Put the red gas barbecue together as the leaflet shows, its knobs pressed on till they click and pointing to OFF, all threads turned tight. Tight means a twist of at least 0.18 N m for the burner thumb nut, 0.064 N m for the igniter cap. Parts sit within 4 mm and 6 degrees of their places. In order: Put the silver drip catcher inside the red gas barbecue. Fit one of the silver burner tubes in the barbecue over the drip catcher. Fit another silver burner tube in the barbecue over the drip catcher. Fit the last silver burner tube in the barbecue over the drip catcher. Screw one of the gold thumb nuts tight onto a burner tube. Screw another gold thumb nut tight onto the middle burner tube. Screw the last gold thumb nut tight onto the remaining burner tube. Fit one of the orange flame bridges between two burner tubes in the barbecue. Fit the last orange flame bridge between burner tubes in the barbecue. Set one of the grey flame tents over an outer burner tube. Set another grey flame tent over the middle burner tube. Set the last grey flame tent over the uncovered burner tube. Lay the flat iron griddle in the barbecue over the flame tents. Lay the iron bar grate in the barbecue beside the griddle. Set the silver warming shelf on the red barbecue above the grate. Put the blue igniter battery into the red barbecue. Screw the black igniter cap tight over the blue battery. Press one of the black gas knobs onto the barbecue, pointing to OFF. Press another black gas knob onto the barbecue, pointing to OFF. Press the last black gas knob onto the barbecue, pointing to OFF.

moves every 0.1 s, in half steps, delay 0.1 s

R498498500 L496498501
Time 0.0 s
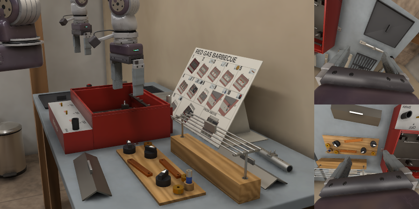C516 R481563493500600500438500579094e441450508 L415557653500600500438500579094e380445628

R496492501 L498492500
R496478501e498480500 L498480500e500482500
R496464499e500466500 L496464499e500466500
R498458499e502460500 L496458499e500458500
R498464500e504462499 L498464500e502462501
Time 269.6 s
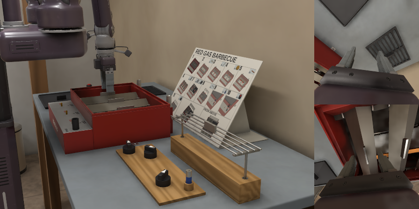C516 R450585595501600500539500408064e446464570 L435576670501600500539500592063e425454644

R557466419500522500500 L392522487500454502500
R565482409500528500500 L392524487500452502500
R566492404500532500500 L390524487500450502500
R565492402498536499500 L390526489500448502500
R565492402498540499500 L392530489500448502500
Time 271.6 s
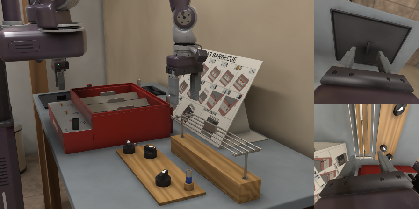C516 R522572495500600501417501444064e497450499 L383599664500600500456500590063e386473652

R564494407498518499500
R558494414498512499500
R544494436498508499500
R529496458498506499500
R513498478 L498500500
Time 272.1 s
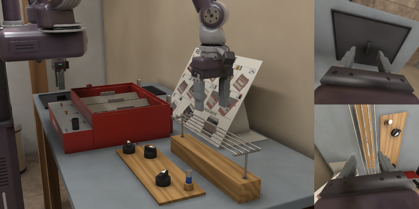C516 R537571474500600500411500455064e499455486 L383599664500600500456500590063e386473652

hold
R500498498
hold
L498502500500500500466
L499514502
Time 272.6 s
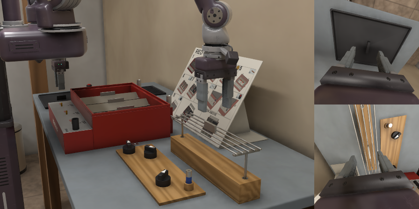C516 R538571473501600500410500456064e500456484 L383599664500600500456500590063e386473652

L499528504
Re502500500 L498540507e500542500
L497546505
L499542502
L498534500502502500500
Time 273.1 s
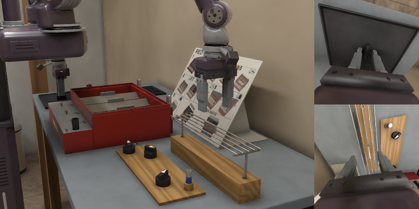C516 R538571473501600500410500456064e500456484 L383609666500600499456501590029e385482653

Re500498500 L500520498e500522492
L500508498e500512490
L498502500e499504496
L498500500e500502498
Le500500498
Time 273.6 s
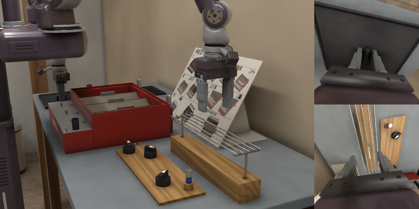C516 R538571473501600500410500456064e500456484 L383613666500600500457500590029e385488653

L500498498500500500470
hold
hold
L498500500
hold
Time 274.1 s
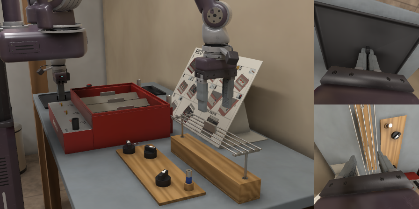C516 R538571473501600500410500456064e500456484 L383613666500600500457500590009e386487652

hold
L500476500
L504450499
L519416502500506500500
L540388495500512500500
L563390489502518500500
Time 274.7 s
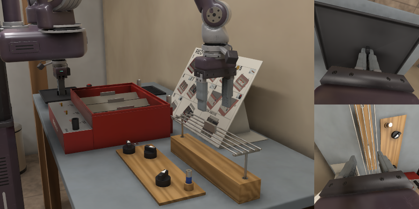C516 R538570473501600499410500456064e500456484 L385604666500600500459500591010e387479651

L582412481502524500500
L594432473500528500500
L599444466498532500500
L598454456500532498500
L596462444500532498500
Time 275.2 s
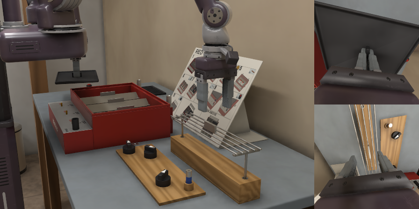C516 R538571473501600499410500456064e500456484 L408584660499600500481500598010e405459641

L591468435500534500500
L588472428500534500500
L583476418500534500500
L576478414500534500500
L569478410500534498500
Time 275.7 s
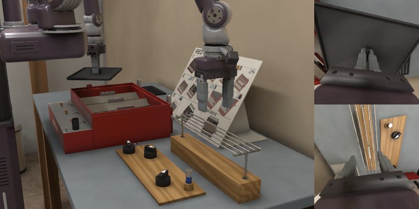C516 R538571473501600499410500456064e499456484 L433578642499600500512500599010e423453627

R498498499 L566478404500534498500e543492430
L559478402500534500500e538494425
L554478399500534500500e529494425
L551478395500534498500e524494427
L549476396500534498500e519494426
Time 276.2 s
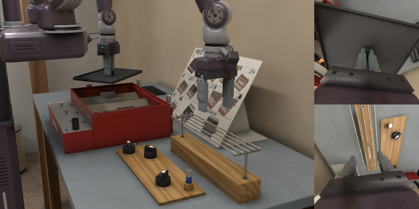C516 R538571473501600500410500456064e499456484 L451575615499600501542500591010e435450608

L542476393500534498500e513494427
L538478392500534498500e510498428
L536478391500534498500e506500431
L535478389498534499500e505502433
L531478388498534499500e501506436
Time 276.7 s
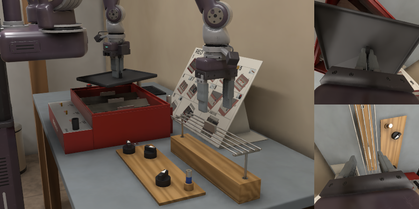C516 R538571473500600500410500456064e500456484 L463571586499600501569500573010e439449587

Re502502500 L528480386500532498500e501510436
L527490389499532496500e507516437
Re504500499 L524502394497532497500e510528440
L515522416498524499500
L511536442498516499500
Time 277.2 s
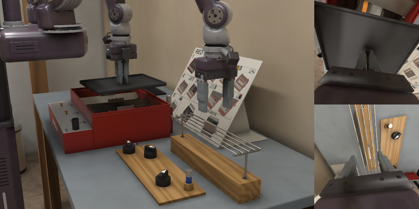C516 R538571472500600500410500456064e500456484 L470572555499600501588500548010e441453570

L503534470
L502520489
L500504498500500498500
L500494500
hold
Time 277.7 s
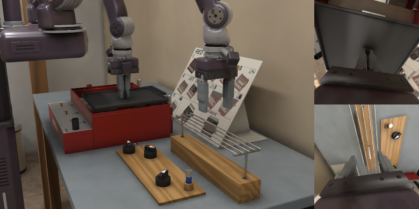C516 R538571473500600500410500456064e500456484 L472581547499600501591500541010e444462563

hold
L498488500
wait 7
L494488501
L489488505498502500500
L487490505497502503500
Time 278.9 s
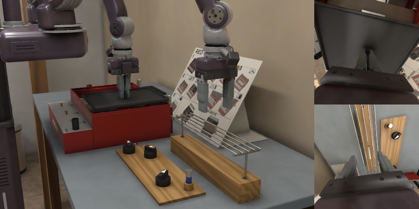C516 R538571473500600500410500456064e500456484 L472581547500600500591500541010e444462563

L489494505
L495498503499500502500
L497500503
L498500500
L500498500500500500500
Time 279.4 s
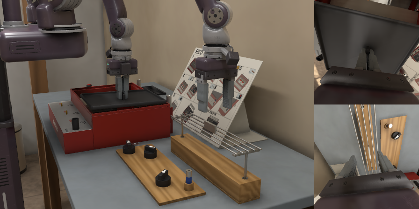C516 R538571473500600500410500456064e500456484 L470583548497600498592503540010e445463564

L503494497
L505490497
L502492500500500498500
L500494500501500496500
L498496499501500494500
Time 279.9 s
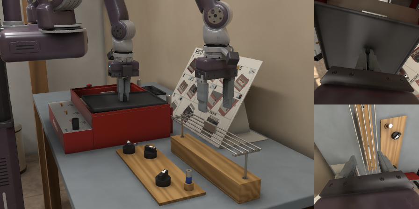C516 R538571473500600500410500456064e500456484 L471584548497600498591503540010e446464564

L496496499501500496500
L498498499
L498498499
hold
hold
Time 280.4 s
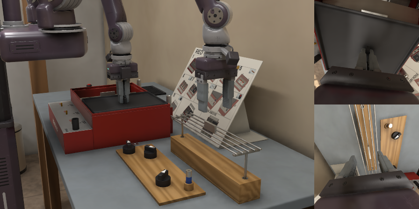C516 R538571473501600500410500456064e500456484 L471585548500600500592500540010e445465563

hold
L498490500500500500500
hold
hold
hold
L496490501
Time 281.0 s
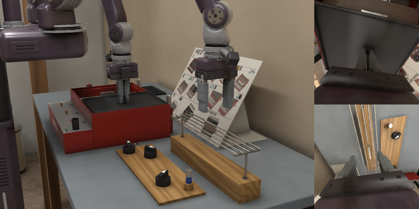C516 R538571473500600500410500456064e500456484 L472585548500600500592500540010e445465563

hold
hold
hold
L498498500500500500512
hold
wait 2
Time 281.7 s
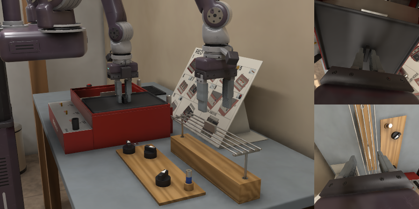C516 R538571473501600500410500456064e500456484 L472585547501600500592500540022e445465563

L497496503
L496478501
L496458507500500500540
L495442530500498500540
L496438561500492502534
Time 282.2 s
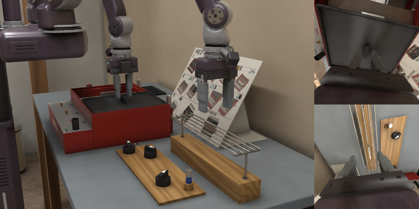C516 R538571472500600500410500456064e500456484 L471579549500600500591500540045e444461564

L498460593500486502500
L499488615500482500500
L499504624502480500500
L497508626502478500500
L497510624502476501500
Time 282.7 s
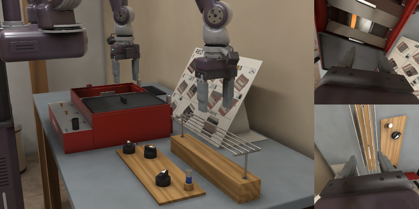C516 R538571473500600500410500456064e500456484 L472573576500600499584500554064e443452580

L497512624502474500500
L497512624502476500500
L497510626504476499500
L497510626504476499500
L497510626502478501500
